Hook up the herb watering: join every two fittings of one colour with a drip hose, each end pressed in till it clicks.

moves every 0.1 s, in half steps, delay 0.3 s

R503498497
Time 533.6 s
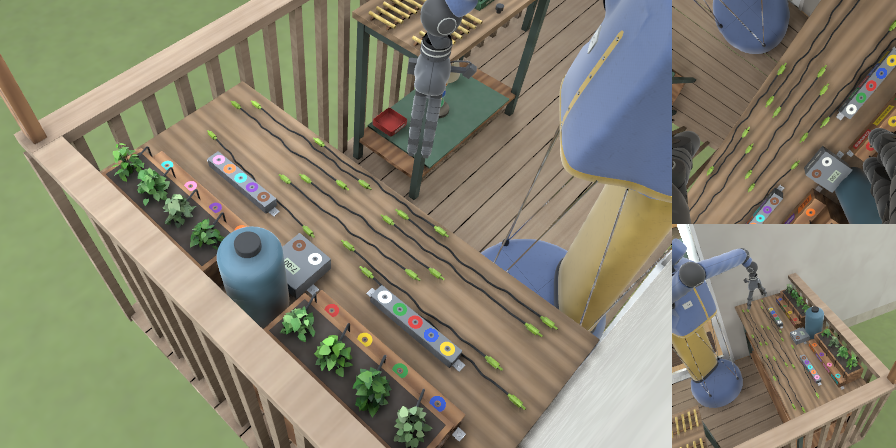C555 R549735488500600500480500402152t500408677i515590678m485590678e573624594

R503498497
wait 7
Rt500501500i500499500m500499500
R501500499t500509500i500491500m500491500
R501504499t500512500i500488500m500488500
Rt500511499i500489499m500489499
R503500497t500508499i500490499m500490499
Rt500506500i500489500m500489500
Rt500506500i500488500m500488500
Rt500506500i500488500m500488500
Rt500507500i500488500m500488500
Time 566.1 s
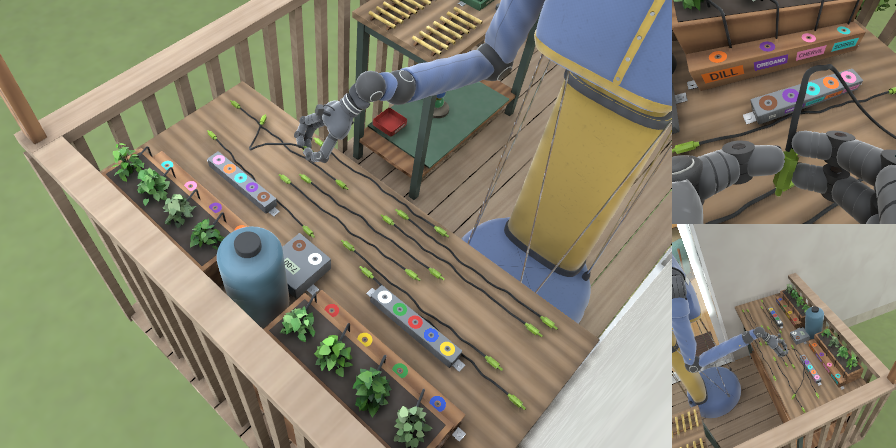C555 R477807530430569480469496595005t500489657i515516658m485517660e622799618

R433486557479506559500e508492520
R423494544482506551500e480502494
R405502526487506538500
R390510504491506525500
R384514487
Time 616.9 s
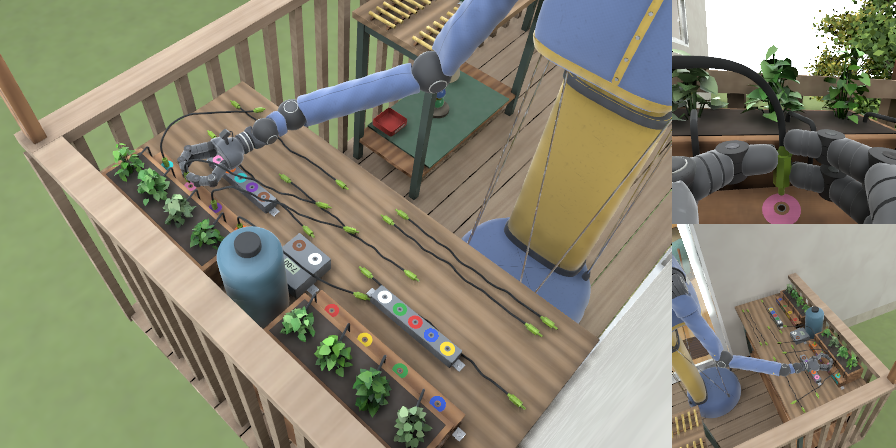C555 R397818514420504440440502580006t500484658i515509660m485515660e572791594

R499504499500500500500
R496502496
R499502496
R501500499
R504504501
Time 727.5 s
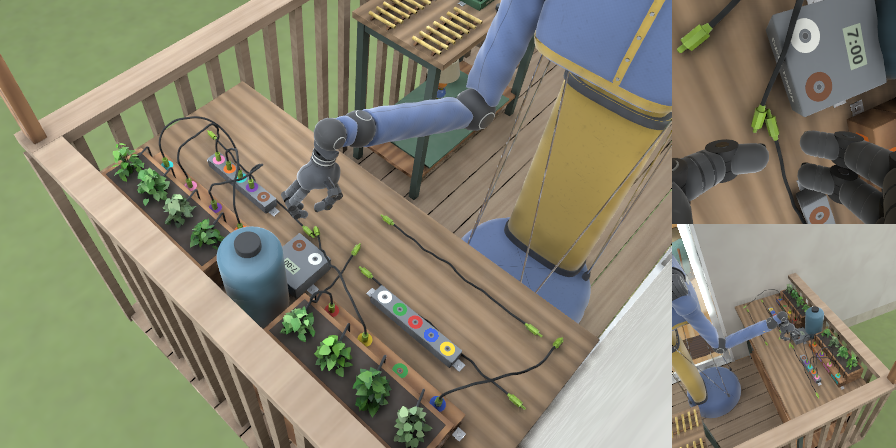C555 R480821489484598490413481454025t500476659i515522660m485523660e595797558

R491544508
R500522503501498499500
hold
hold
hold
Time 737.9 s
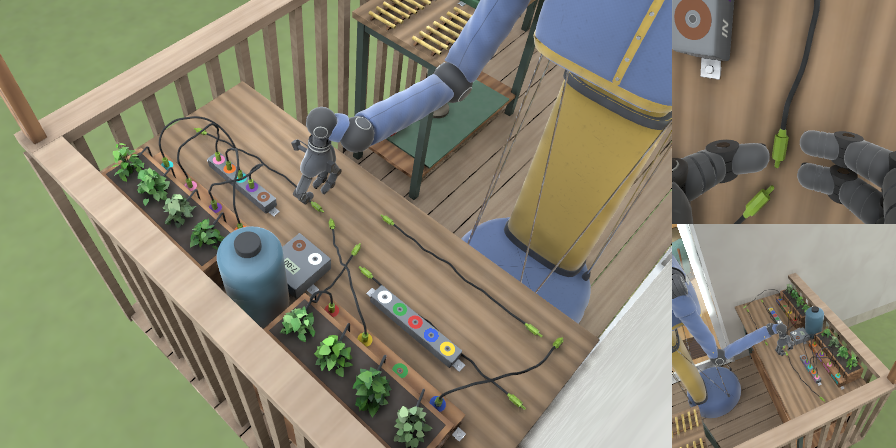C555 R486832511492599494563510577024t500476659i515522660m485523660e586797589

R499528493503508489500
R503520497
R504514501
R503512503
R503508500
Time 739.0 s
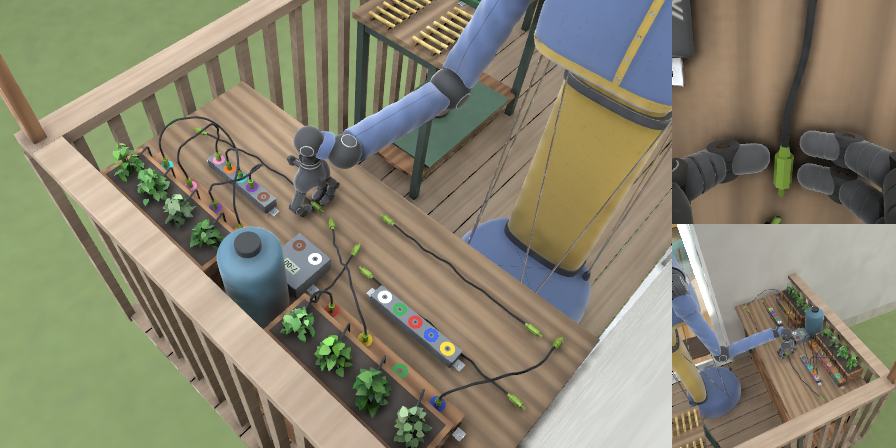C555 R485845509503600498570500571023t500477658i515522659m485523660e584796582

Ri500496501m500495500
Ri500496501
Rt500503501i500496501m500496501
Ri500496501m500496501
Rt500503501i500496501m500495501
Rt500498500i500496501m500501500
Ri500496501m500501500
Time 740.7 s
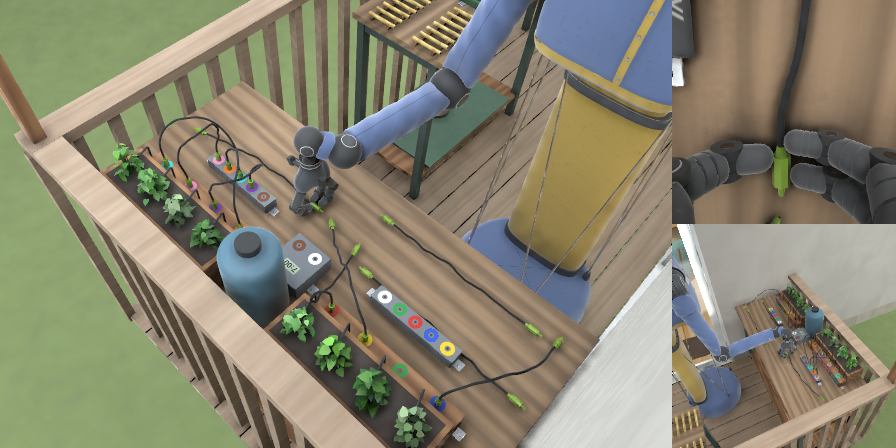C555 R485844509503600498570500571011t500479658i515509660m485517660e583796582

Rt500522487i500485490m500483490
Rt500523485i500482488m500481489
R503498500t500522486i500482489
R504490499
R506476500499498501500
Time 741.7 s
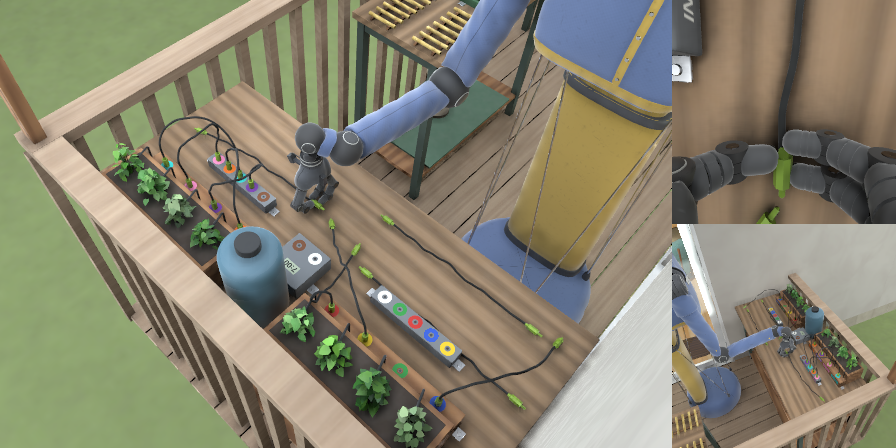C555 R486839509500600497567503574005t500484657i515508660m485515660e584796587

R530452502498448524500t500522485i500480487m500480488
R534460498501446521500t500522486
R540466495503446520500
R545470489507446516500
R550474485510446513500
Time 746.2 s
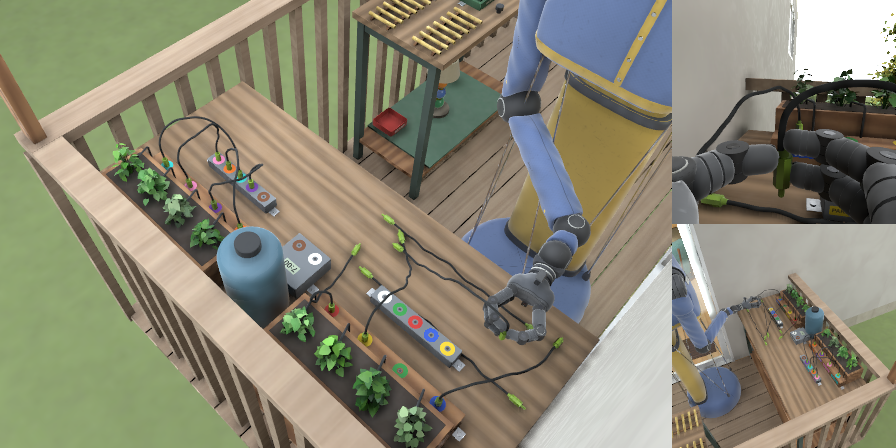C555 R590813393441501419419503559005t500484658i515508661m485515661e626803571

R378492501501494501500t500521486i500480487e409488510
R383496486t500519488i500482489m500482490e418486493
R387500470500498500500t500516491i500484491m500485492e427484471
R413502451500498500500t500519489i500482489m500483490e446482450
R436506443t500521487i500481488m500481489e463484439
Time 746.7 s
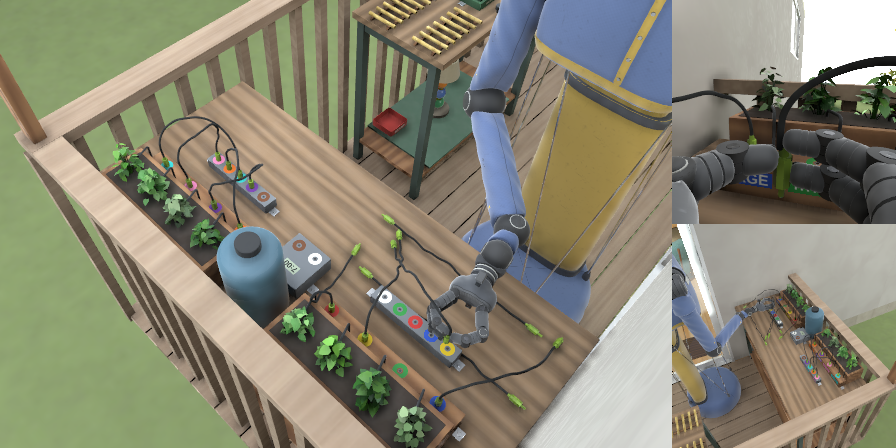C555 R557812392446501416416502554005t500484658i515508661m485515661e601800573

R463504450t500523485i500479486m500479488
R481502469
R493498487
Rt500520487i500481488m500482489
Rt500517490i500484490m500484491
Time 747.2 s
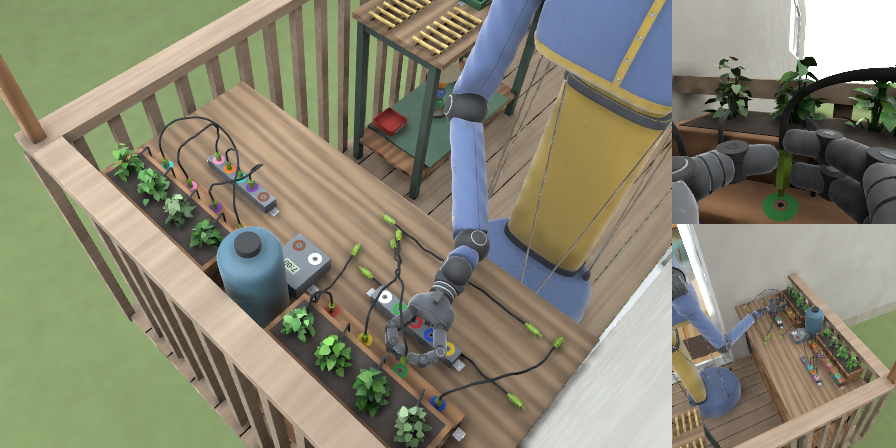C555 R538815380446501416416502554005t500484658i515508661m485515661e593797562

R503496500
Rt500517490
hold
R506502503
R508508506501498501500
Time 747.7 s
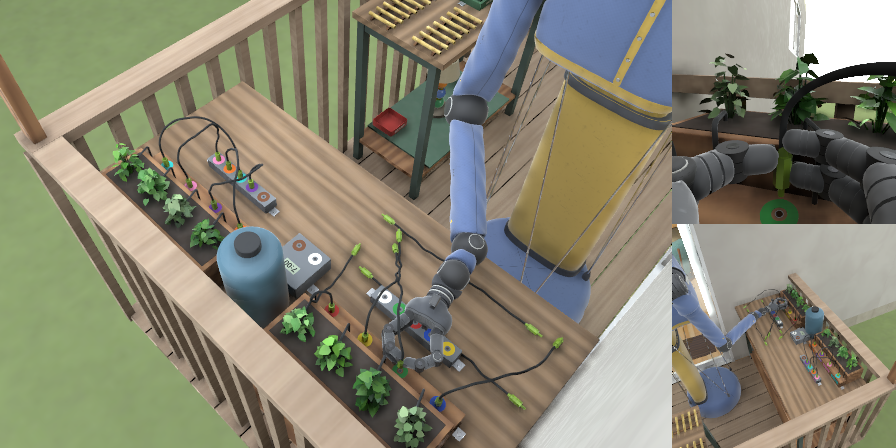C555 R537815378446501416416502554005t500484658i515508661m485515661e593797560

R508514506500498503500
R506514506
R504510501
R501504496
R500502494
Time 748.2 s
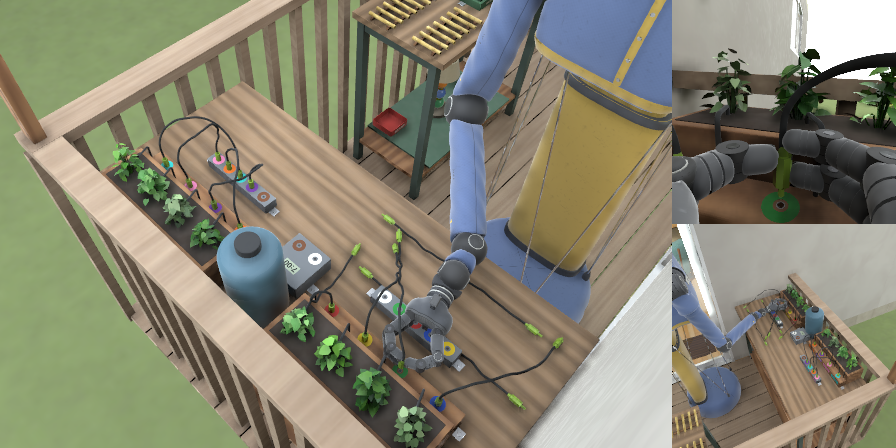C555 R538817379447501415415501553005t500484658i515508661m485515661e593797561

R499504496
R501506499
R503504500
R504504501501500501500t500518489i500483490
Rt500520487i500481488m500482489
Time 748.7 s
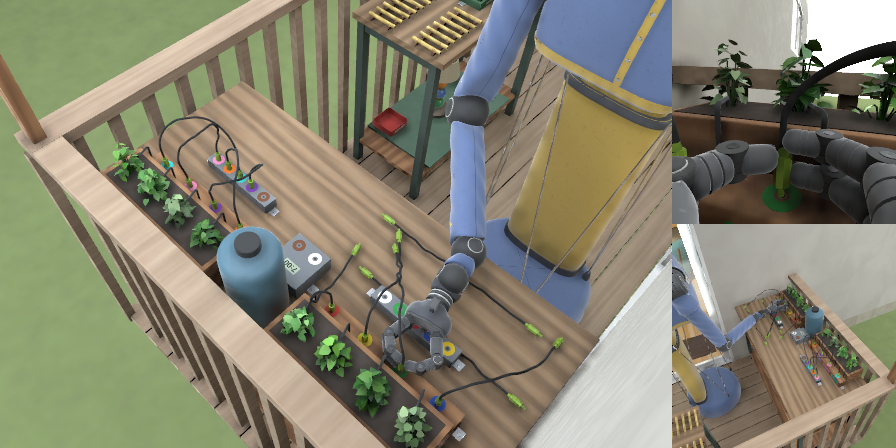C555 R537820378447500415415501553005t500484658i515508661m485515661e594797559

Rt500522486i500480487m500480488
Rt500523484i500479486m500479487
Rt500523485
R503508500501500499500
R503514500503500497500
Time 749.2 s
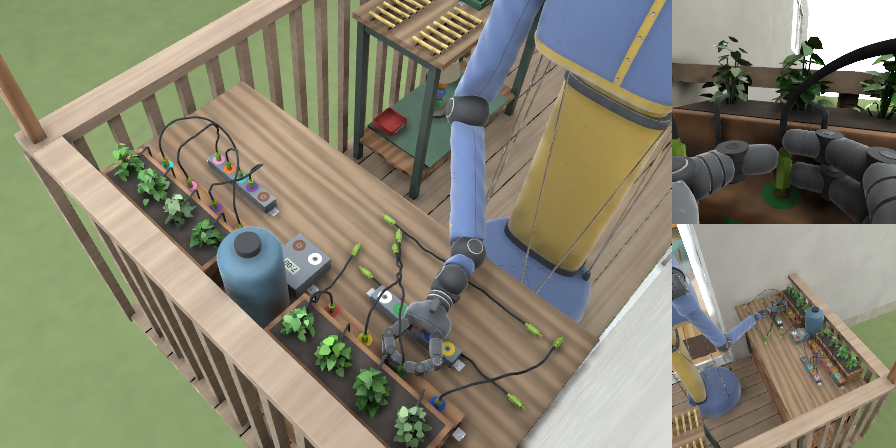C555 R537820378447500415415501553005t500484658i515508661m485515661e594797559

R504520501
R504520501
R504526501
R504530501503500500500
R504526501
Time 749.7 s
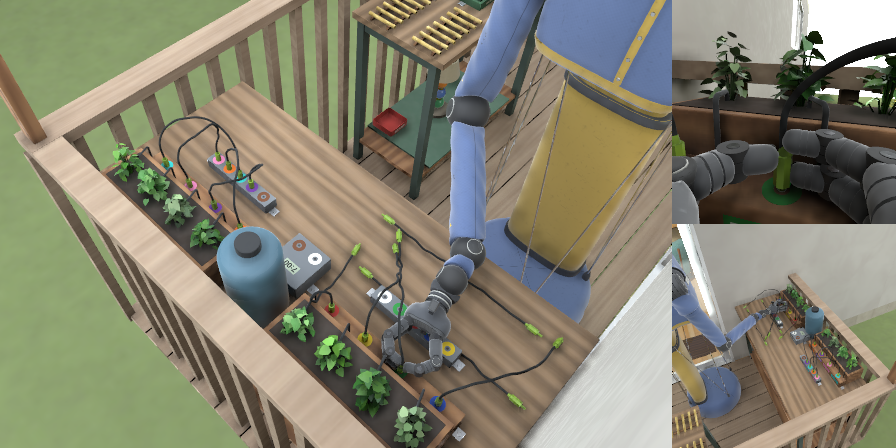C555 R537822378447501415415501553005t500484658i515508661m485515661e594797559

R504522501
R504512501e496498501
R504502501
R504496501
R504494501
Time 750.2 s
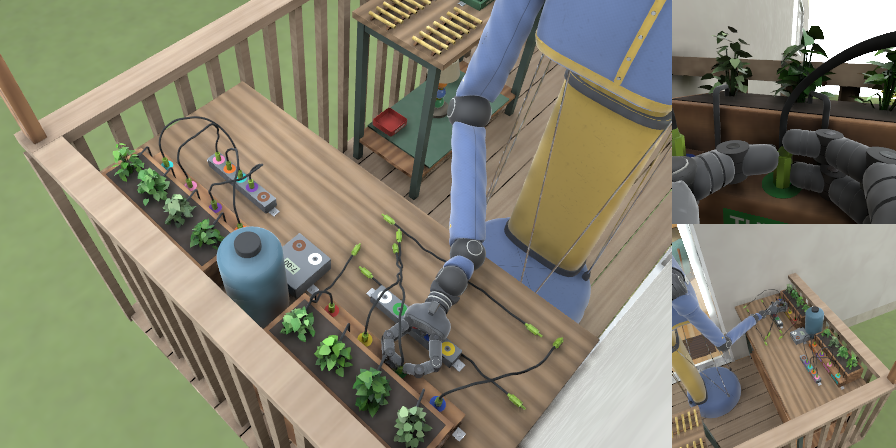C555 R537823378447502415415501553005t500484658i515508661m485515661e594797558

R504492501
hold
hold
Rt500520487i500482488m500482489
Rt500508494i500496494m500493494
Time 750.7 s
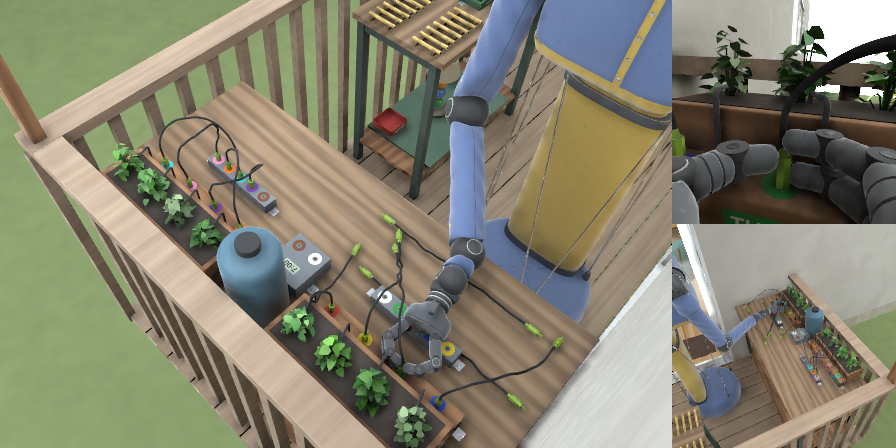C555 R537823378447503415415501553005t500484658i515508661m485515661e593797559

Rt500493501i500513499m500507498
R503494500t500488501i500517499m500511499
Rt500487501i500518500m500512500
Rt500492501i500510501m500508501
Rt500498500i500503500m500502500
hold
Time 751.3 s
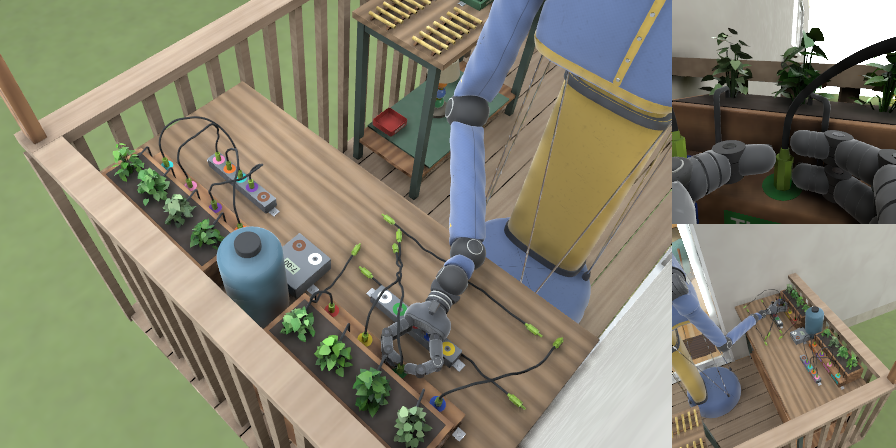C555 R538822378447502415415501553023t500476659i515521659m485522659e593797559

Ri500499500m500499500
hold
R506494506
R511492514
R522486529500506500500
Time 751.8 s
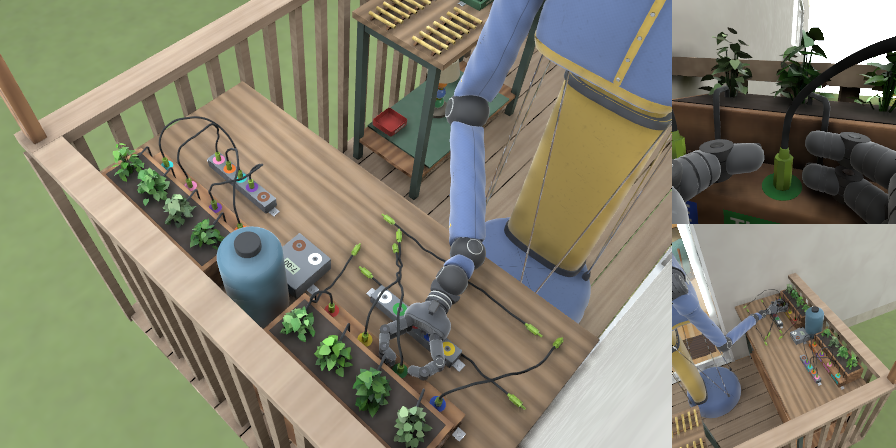C555 R537822378447503415415501553033t500472659i515527660m485527660e593797559

R537476550500516500500e546516528
R550466569506524497500e565520535
R558460583516526493500e577520542
R564456589524522490500e574516548
R564454591531514489500e562512549
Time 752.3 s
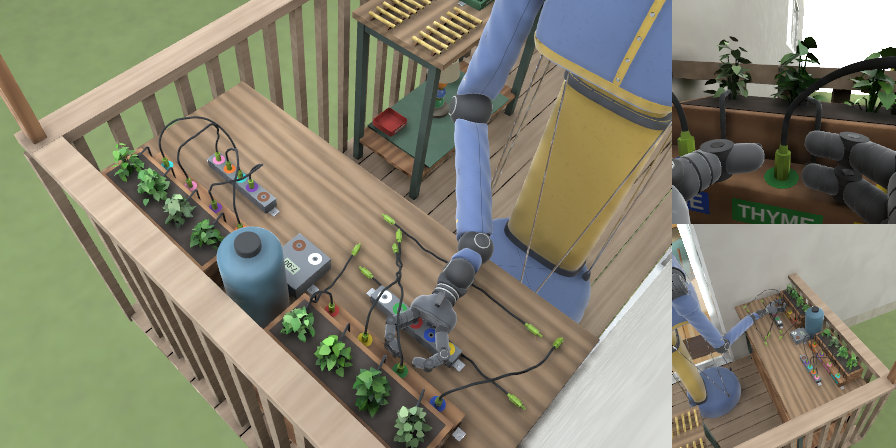C555 R541820385443503418418501557032t500472659i515526660m485526660e598799564

R561456591534506489500e549508550
R561456591536498488500e539506551
R557458593537490486500e522502557
R550460597537482486500e502498565
R528468595534476486500e495496572
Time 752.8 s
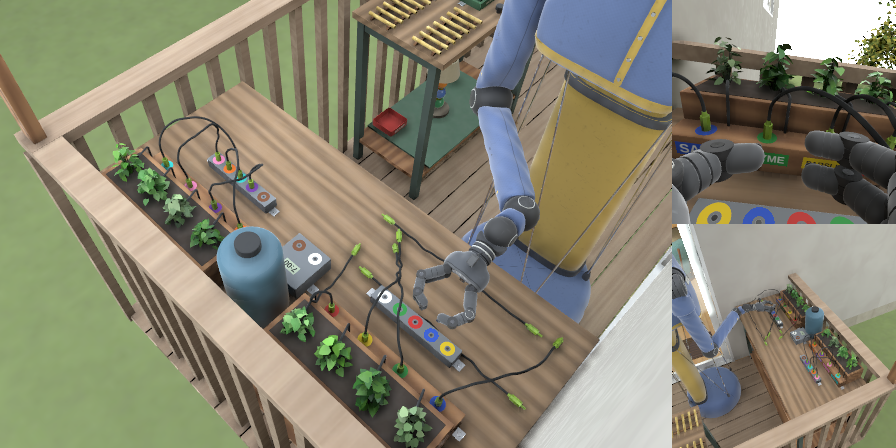C555 R558809411434529431426491567032t500472659i515526660m485526660e616803582

R502482585528474486500e493494579
R483492575523474486500e466488589
R475496563516476490500e425476601
R472502552506480494500e401466605
R474504545501482496500e394458600
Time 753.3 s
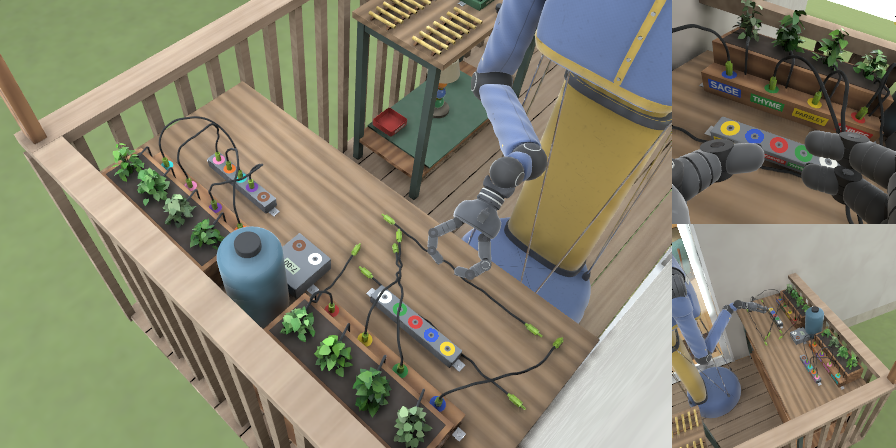C555 R565803436452556432413483547032t500472659i515526660m485526660e614802601

R477506542500482494500e394452592
R475504541499482493500e411452578
R470508546497480491500e421452574
R464510555497476491500
R461510560499476490500e427442571
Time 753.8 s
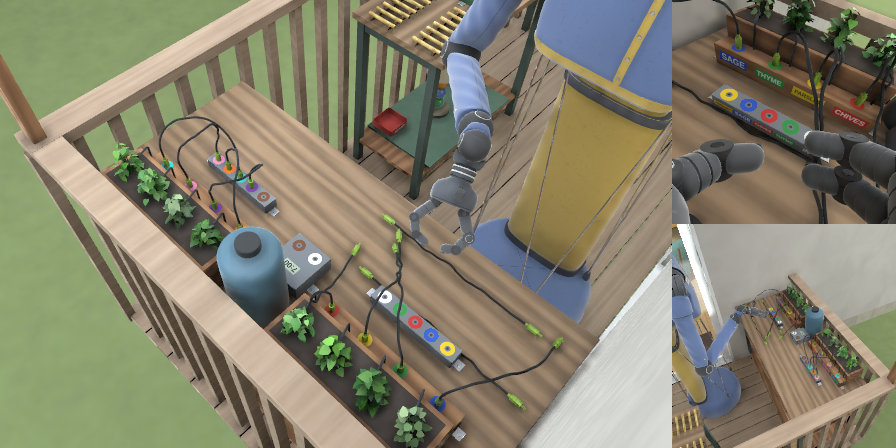C555 R558804449467561429406486532032t500472659i515526660m485526660e589791624

R457512564499476487500e434440567
R454514567499476484500
R461510557499480487500
R474504539500488492500
R488502520501494496500
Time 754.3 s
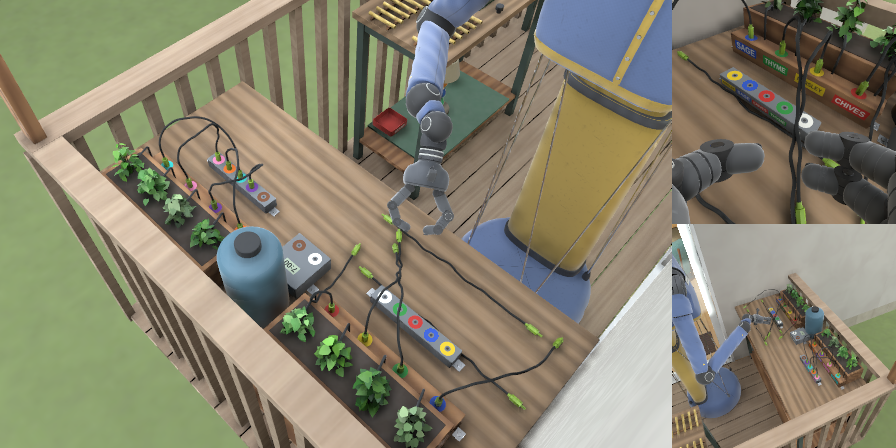C555 R547808464486562422401495513032t500472659i515526660m485526660e571777643

R497498506
hold
hold
R500502500500494494500t500504500i500496500m500496500
R497508500502488487500t500505498i500496499m500496499
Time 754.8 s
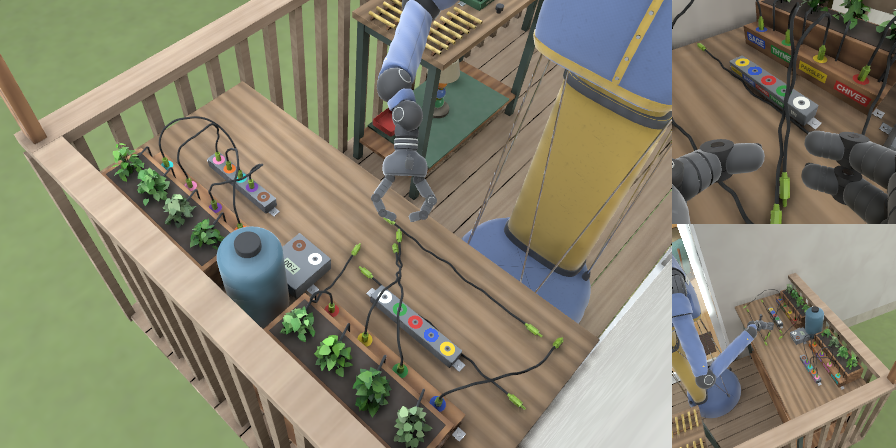C555 R542809472496562422400500505032t500472659i515526660m485526660e566771647

R494518500509480475500t500502500i500497500m500497500
R494526497519476468500t500505497i500495498m500495498
R490534498533482468500t500512494i500489495m500489495e428498406
R492540497543488478500t500501500i500499500m500499500e452520382
R499540496544496505500t500496503i500504502m500504502e465518398
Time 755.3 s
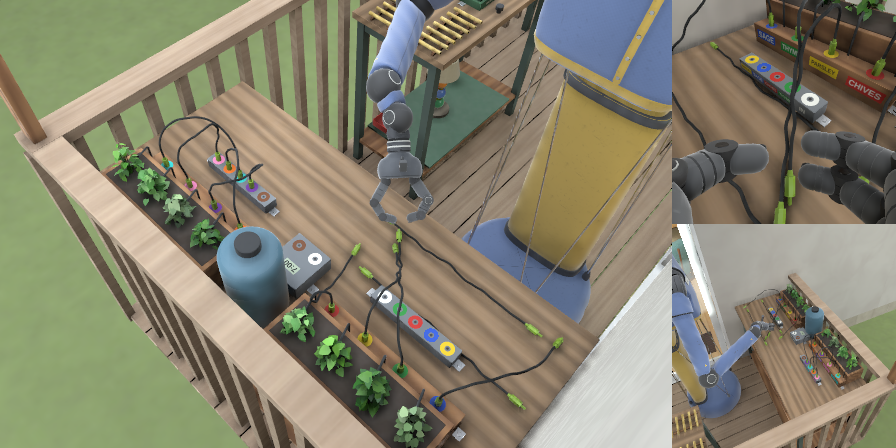C555 R542812471509563423401510497025t500476658i515523659m485523659e559769644

R504538496541502530500e463502425
R507532499538502539500i500503502e443478436
R504526499533500532500m500501501e439472431
R500518497527500522500e454478439
R501514499517502512500e472486457
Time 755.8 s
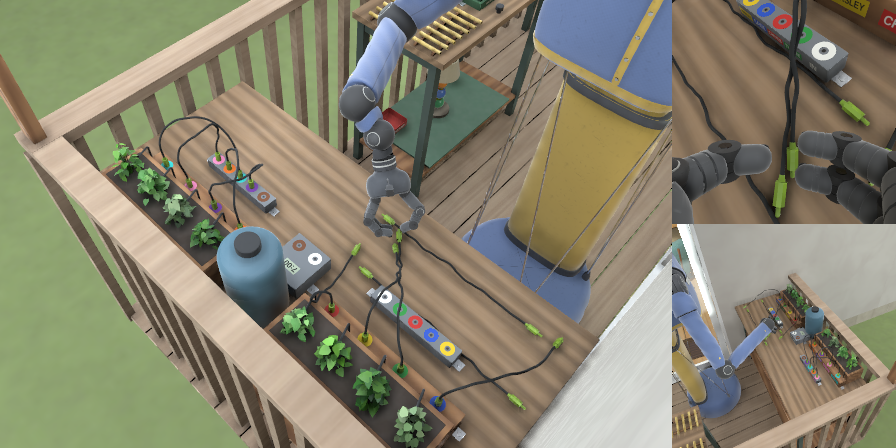C555 R541825471514586451401514496022t500477658i515522659m485522659e542768618

R503506500508502506500e485490481
R504500501504500501500
hold
hold
hold
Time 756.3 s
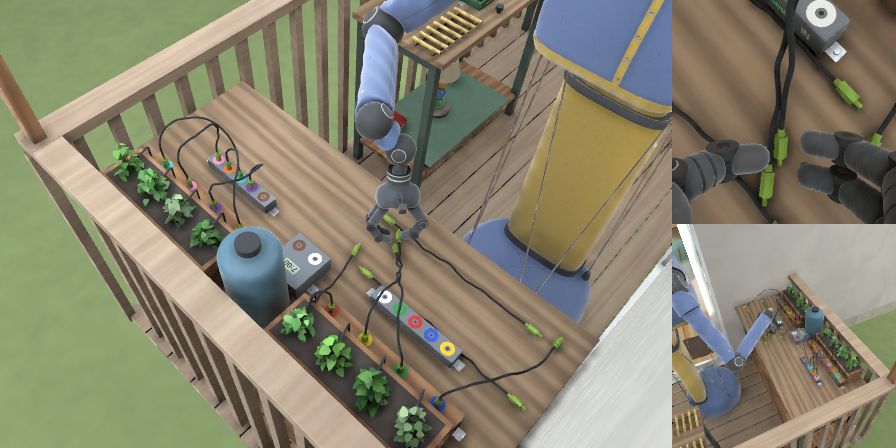C555 R540830471501594466400500499024t500476658i515522660m485523660e535765609

hold
R503508497e494494506
R502522493e497496503
R500532489
R502536487500498500500
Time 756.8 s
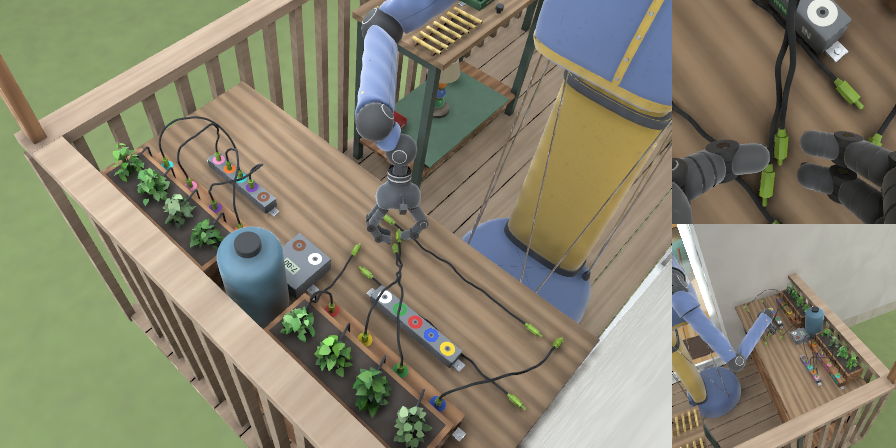C555 R540831471501594466400500498024t500476658i515522660m485522660e534764608

R503528489
R502518493500500503500
R503514494
R503512494
R501508496
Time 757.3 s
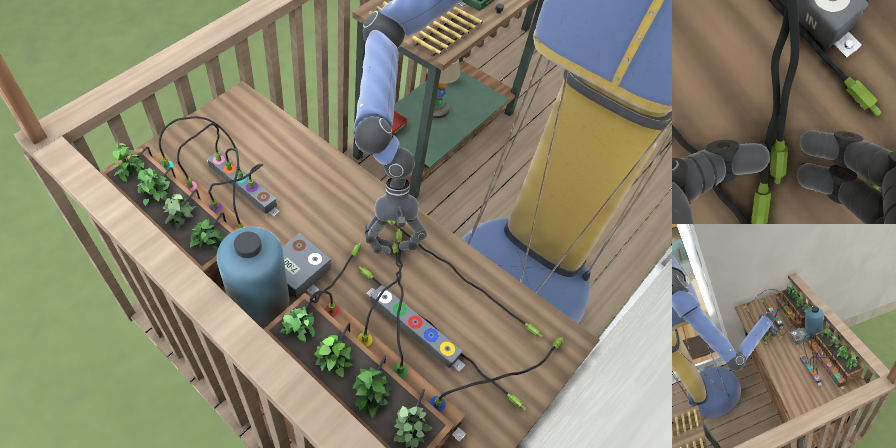C555 R540839468502594467400501497024t500476658i515522660m485522660e536766607

R501506496
hold
hold
Rt500499501
hold
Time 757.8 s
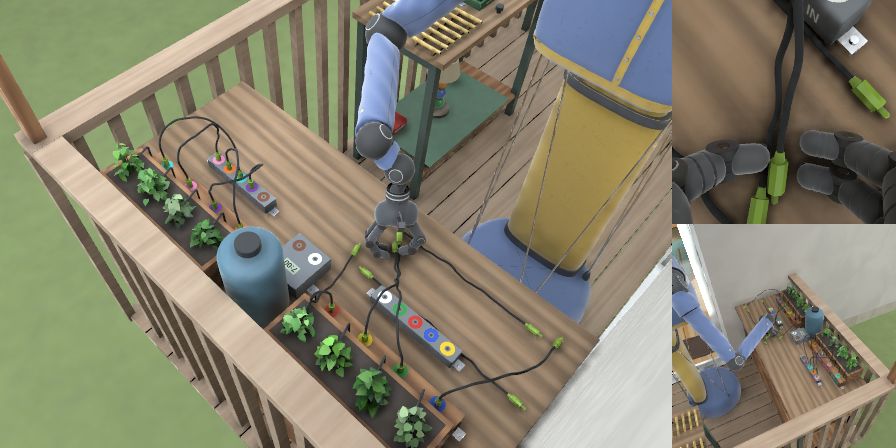C555 R540842467500594467400500498023t500476658i515522660m485522660e537767606

Rm500501501
hold
hold
R504498504
R504500507
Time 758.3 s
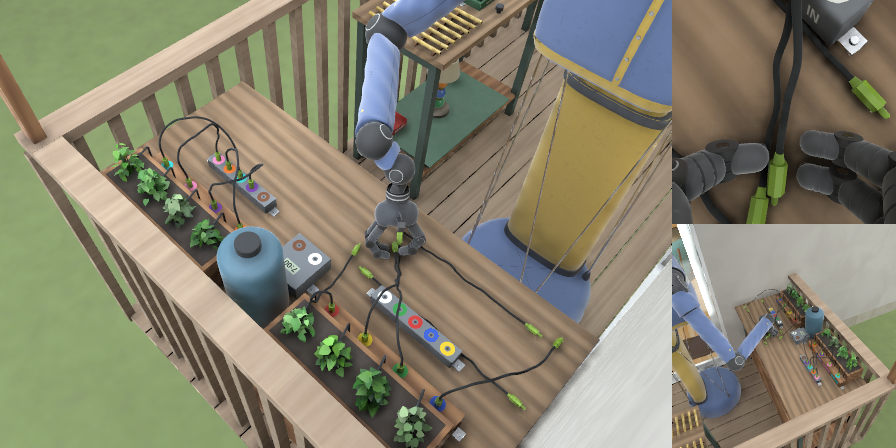C555 R540842467500594467400500498024t500476659i515522660m485522660e537767606

R503500506m500501501
R501500504
hold
hold
Rt500505500i500496500m500497501
